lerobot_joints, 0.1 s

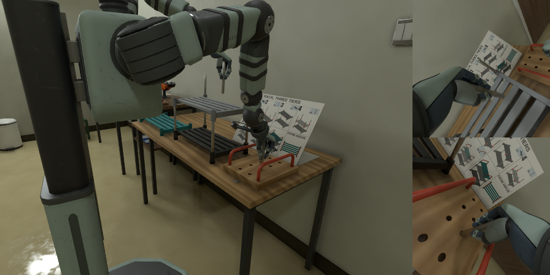R joints 111 -8 20 96 16 21 0, 536 -50 791, -1 0 -100, 98 19 -1, 5, tips 12 28 105, 20 45 106, 6 46 105, -8 34 51. L joints 159 27 20 116 25 -9 -23, 515 205 1072, 0 -1 -100, -99 17 0, 4, tips 12 -29 105, 20 -45 106, 5 -47 106, -9 -36 47. Torso joints 725. Base. Camera -61 -641 1147, 47 82 -33, 87 -50 1
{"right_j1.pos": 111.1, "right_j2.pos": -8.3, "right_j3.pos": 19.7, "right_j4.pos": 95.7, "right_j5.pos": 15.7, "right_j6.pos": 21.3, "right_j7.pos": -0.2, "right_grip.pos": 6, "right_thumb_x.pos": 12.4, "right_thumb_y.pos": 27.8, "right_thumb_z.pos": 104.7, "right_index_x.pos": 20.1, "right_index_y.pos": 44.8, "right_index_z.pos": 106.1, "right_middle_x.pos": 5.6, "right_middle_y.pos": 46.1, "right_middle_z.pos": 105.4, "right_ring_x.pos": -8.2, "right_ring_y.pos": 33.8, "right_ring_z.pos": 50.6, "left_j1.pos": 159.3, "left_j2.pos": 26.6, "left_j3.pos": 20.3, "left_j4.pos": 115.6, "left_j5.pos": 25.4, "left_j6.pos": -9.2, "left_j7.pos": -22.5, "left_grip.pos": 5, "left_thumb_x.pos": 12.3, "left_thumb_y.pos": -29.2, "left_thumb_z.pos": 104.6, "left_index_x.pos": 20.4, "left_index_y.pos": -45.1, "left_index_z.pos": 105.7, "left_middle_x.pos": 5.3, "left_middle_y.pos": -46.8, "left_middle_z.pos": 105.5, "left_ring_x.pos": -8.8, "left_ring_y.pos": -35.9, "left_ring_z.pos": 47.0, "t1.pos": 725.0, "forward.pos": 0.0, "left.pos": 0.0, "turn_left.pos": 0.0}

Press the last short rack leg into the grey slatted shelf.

{"right_j1.pos": 118.6, "right_j2.pos": -6.3, "right_j3.pos": 22.5, "right_j4.pos": 100.4, "right_j5.pos": 17.6, "right_j6.pos": 18.2, "right_j7.pos": 0.0, "right_grip.pos": 0, "right_thumb_x.pos": 13.5, "right_thumb_y.pos": 37.1, "right_thumb_z.pos": 102.0, "right_index_x.pos": 18.9, "right_index_y.pos": 39.5, "right_index_z.pos": 104.2, "right_middle_x.pos": 5.2, "right_middle_y.pos": 42.2, "right_middle_z.pos": 103.3, "right_ring_x.pos": -8.2, "right_ring_y.pos": 33.8, "right_ring_z.pos": 49.3, "left_j1.pos": 157.5, "left_j2.pos": 25.9, "left_j3.pos": 20.5, "left_j4.pos": 113.0, "left_j5.pos": 24.9, "left_j6.pos": -10.0, "left_j7.pos": -23.0, "left_grip.pos": 0, "left_thumb_x.pos": 12.7, "left_thumb_y.pos": -40.3, "left_thumb_z.pos": 101.2, "left_index_x.pos": 18.9, "left_index_y.pos": -39.0, "left_index_z.pos": 103.4, "left_middle_x.pos": 4.9, "left_middle_y.pos": -40.2, "left_middle_z.pos": 102.4, "left_ring_x.pos": -8.8, "left_ring_y.pos": -35.9, "left_ring_z.pos": 46.9, "t1.pos": 725.4, "forward.pos": 0.0, "left.pos": 0.2, "turn_left.pos": 0.0}
